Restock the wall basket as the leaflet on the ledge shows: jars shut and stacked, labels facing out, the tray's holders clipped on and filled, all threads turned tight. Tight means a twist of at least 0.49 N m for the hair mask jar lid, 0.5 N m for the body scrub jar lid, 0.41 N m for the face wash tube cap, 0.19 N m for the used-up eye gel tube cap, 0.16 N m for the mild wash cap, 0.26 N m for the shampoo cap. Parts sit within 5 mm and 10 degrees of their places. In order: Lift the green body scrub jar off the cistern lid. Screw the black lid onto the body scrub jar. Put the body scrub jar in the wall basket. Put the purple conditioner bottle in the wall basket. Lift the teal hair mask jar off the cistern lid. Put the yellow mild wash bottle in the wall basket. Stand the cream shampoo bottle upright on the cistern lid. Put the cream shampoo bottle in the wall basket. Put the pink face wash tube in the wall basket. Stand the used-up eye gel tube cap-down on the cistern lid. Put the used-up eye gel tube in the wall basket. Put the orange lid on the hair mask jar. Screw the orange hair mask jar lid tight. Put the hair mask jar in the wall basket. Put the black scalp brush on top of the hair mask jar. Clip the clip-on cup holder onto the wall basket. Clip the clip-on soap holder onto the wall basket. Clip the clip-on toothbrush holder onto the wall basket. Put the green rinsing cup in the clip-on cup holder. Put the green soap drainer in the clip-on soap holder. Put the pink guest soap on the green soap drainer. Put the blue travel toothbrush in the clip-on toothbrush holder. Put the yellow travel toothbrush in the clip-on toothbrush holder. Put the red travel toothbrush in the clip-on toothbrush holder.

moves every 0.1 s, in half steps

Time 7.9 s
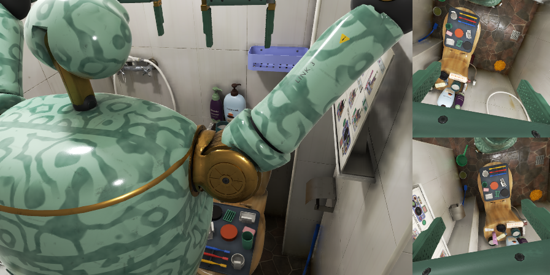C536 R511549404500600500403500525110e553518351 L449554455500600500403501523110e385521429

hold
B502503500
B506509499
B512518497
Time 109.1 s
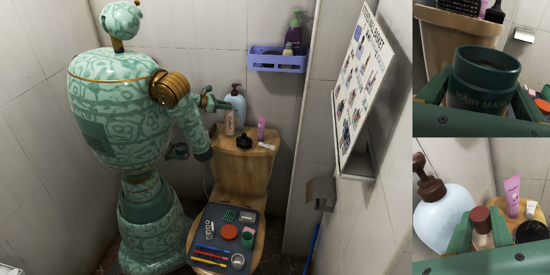C536 R514680564592534519520500402025e481687489 L451743557599500488488500401076e356689539

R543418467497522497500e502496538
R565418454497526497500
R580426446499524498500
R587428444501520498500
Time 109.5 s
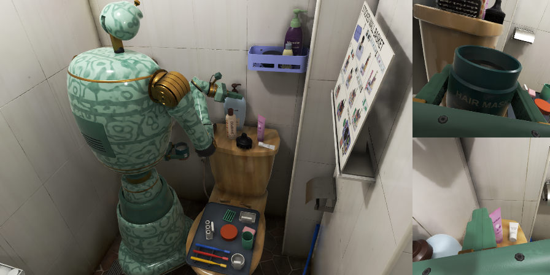C536 R530661554594534501502498400000e483685495 L451743557599500488488500401076e356689539

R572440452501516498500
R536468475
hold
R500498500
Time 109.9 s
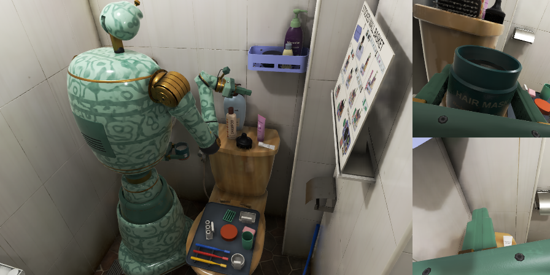C536 R537655549594533496496498400000e488684496 L451743557599500488488500401076e356689539

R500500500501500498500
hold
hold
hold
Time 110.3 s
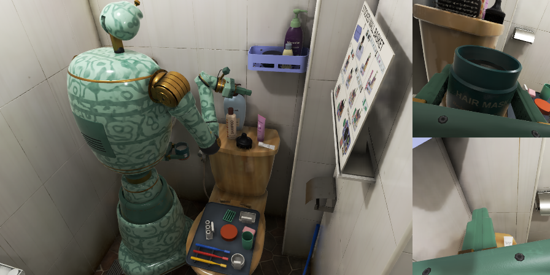C536 R537656549594533496496499400000e488684496 L451743557599500488488500401076e356689539

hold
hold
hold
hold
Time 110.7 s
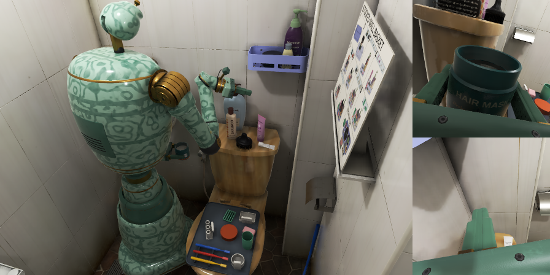C536 R537656549594533496496498400000e488684496 L451743557599500488488500401076e356689539

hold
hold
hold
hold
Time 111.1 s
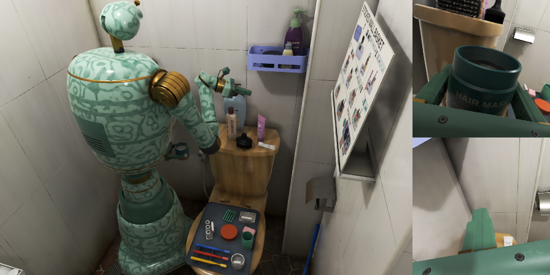C536 R537656549594533496496498400000e488684496 L451743557599500488488500401076e356689539

hold
hold
hold
R487510509503496497540
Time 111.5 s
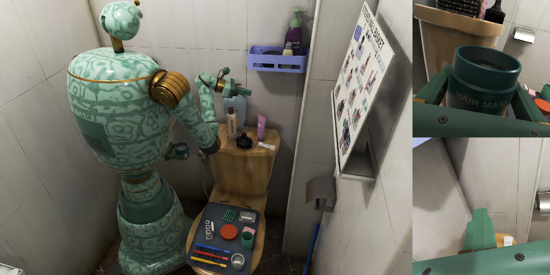C536 R537656550595532496497499400000e488684496 L451743557599500488488500401076e356689539

R472522517506492493540
R448538529507484490533
R425550535507478490500
R410556530504476495500
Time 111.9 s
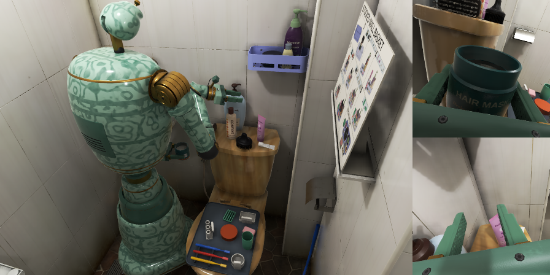C536 R526663555596526508507503400045e486685489 L451743557599500488488500401076e356689539

R404556522498478501500
R410558509493478509500
R426558497493480510500
R450546492495484511500
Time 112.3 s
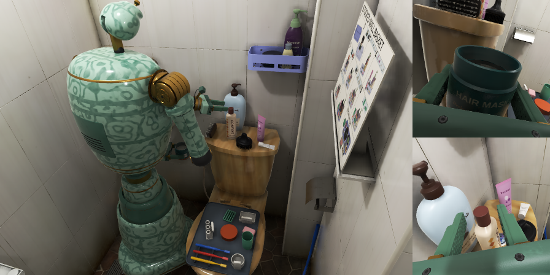C536 R507677557592531523524501403045e479687482 L451743557599500488488500401076e356689539

R473530494495488509500e503498476
R488514497
hold
hold
hold
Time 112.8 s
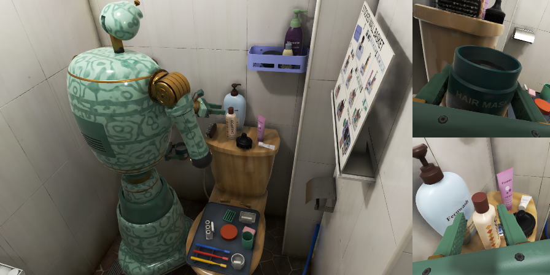C536 R504679556590534526528500404045e479687479 L451743557599500488488500401076e356689539

R512504503500502500500
R525510507502506501500
R537514511502508501500
R538514511499506502500
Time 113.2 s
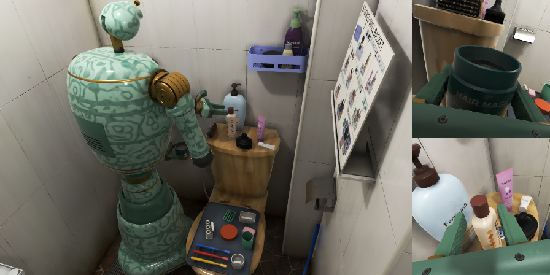C536 R508681558591534524525501403045e480687480 L451743557599500488488500401076e356689539

R537512511
R535512508500502500500
R529510506
R522508504
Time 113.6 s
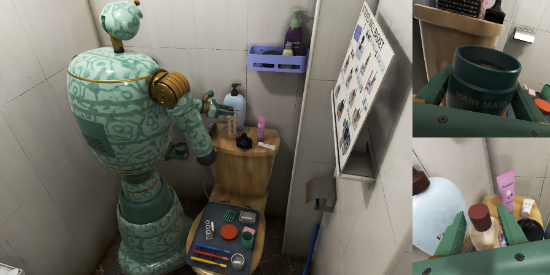C536 R516684560591535521522500403045e484686481 L451743557599500488488500401076e356689539

R512502501
hold
hold
R498500499502500501460
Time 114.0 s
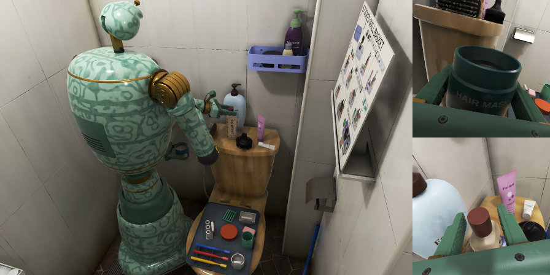C536 R518685560591535521522500403045e485685481 L451743557599500488488500401076e356689539

R498500499500500500460
R498500499500500500469
hold
hold
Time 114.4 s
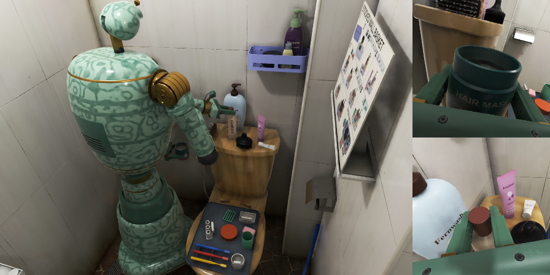C536 R518685560591535521522501403025e485685481 L451743557599500488488500401076e356689539

hold
R500480500
R502458499500502500500
R521432492500510500500
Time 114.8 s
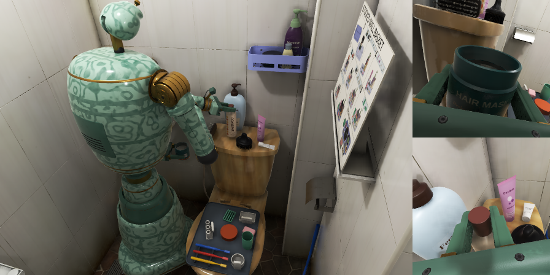C536 R518681560591535521522501402025e485686483 L451743557599500488488500401076e356689539

R545416482499520502500
R565414469502524501500
R579420458502524499500
R585424452501522496500e540484522
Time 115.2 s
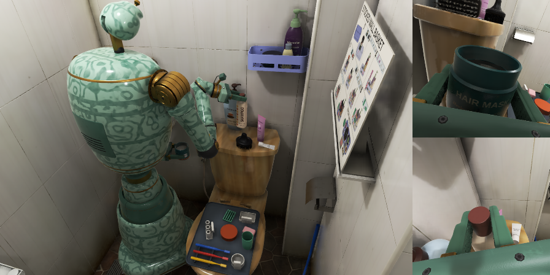C536 R534662553593536505505501400025e486685491 L451743557599500488488500401076e356689539

R585424450501518496500
R583420449501514496500
R579418450503512497500
R575416451503508497500
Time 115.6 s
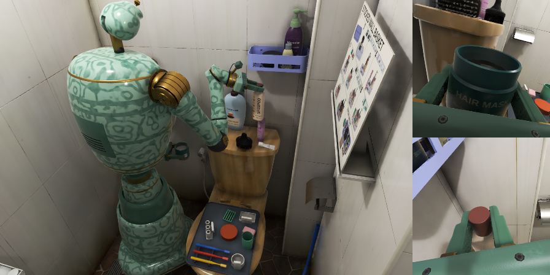C536 R551646543594534496495502400025e496680495 L451743557599500488488500401076e356689539

R572412454501506496500
R569406457
R565402463501500496500
R559398469501496496500
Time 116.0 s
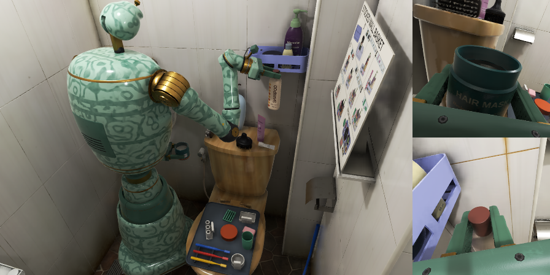C536 R566626534594533495494503400025e508671500 L451743557599500488488500401076e356689539

R554394472501492496500e563434518
R550390479501488496500
R544388486501486498500
R539386495501484498500
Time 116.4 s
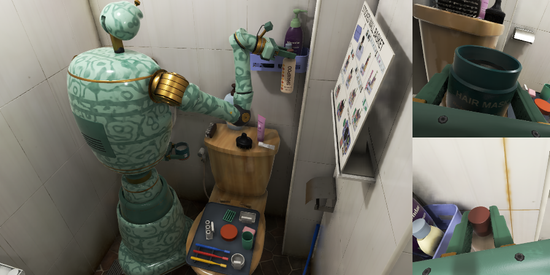C536 R576606530595532501501503400025e520656506 L451743557599500488488500401076e356689539

R537382502499482498500
R534382512499478498500
R531386522500478500500
R528398531500480500500
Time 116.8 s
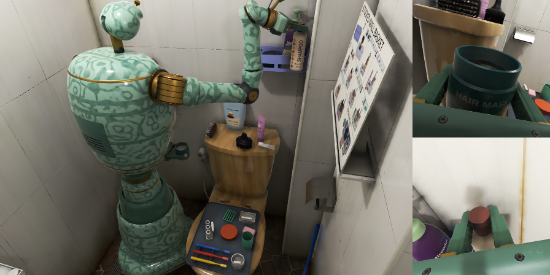C536 R585579533593533516516502401025e529634512 L451743557599500488488500401076e356689539

R526412539498484501500
R521440535
R514466525498496499500
R506486514
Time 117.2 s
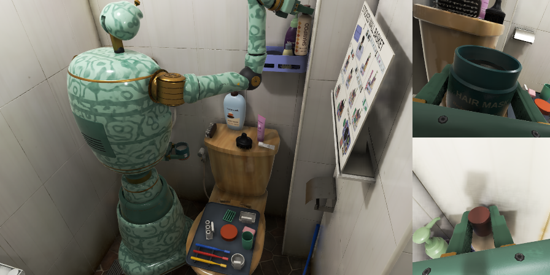C536 R589568539592534521522500402025e531620514 L451743557599500488488500401076e356689539

R503496505500500500500
hold
hold
hold
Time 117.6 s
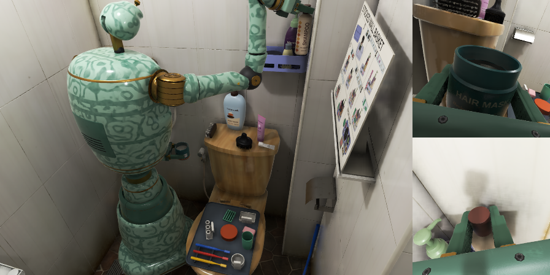C536 R589568540592534521522500402025e531619514 L451743557599500488488500401076e356689539

hold
R503500520
R507504540
R513512556500502500500
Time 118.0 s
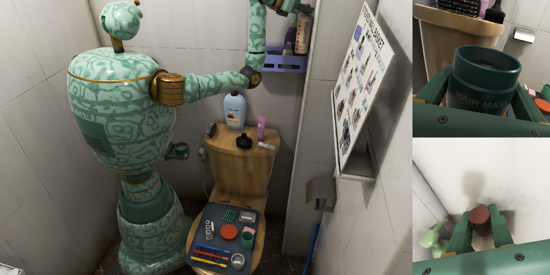C536 R590568544592534520522500402025e531619515 L451743557599500488488500401076e356689539

R514524558
R509540540
R504554516500500500500
R500560500
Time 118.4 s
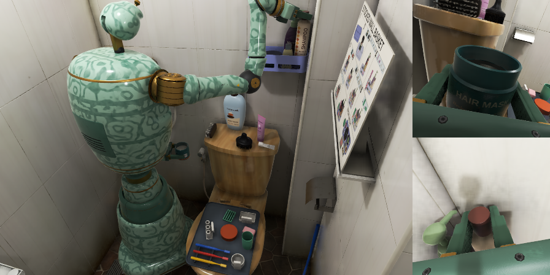C536 R592579553592534520521500402025e531624514 L451743557599500488488500401076e356689539

R498560499
R498550499
R498538499
R498528499
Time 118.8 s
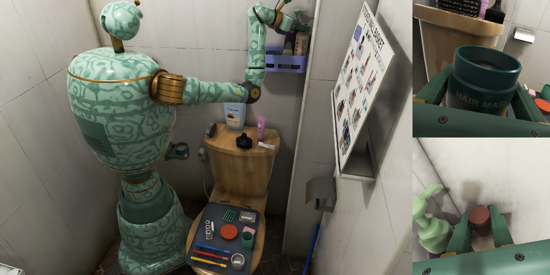C536 R592589553592534520521500402025e530633510 L451743557599500488488500401076e356689539

R498520499
R498510499
hold
hold
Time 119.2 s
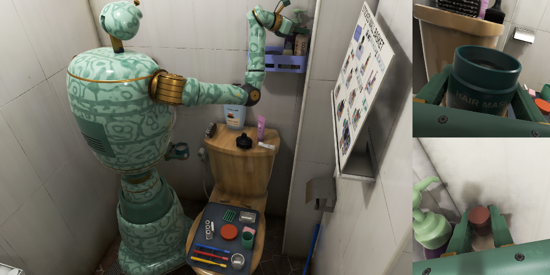C536 R592590553592534520521500402025e530635508 L451743557599500488488500401076e356689539

hold
R500500500500500500500
hold
hold
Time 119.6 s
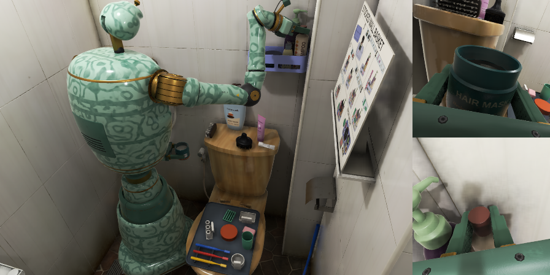C536 R592590553592534520521501402025e530635508 L451743557599500488488500401076e356689539

hold
R500498500
hold
hold
hold
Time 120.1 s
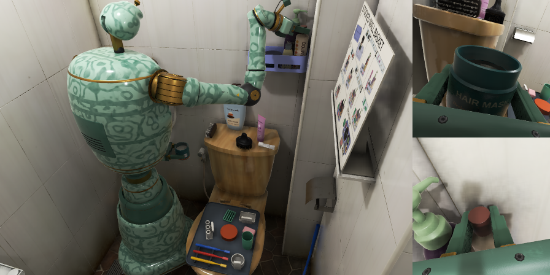C536 R592590553592534520521500402025e530635509 L451743557599500488488500401076e356689539

R498498499500500500510
R498498499500500500509
hold
hold
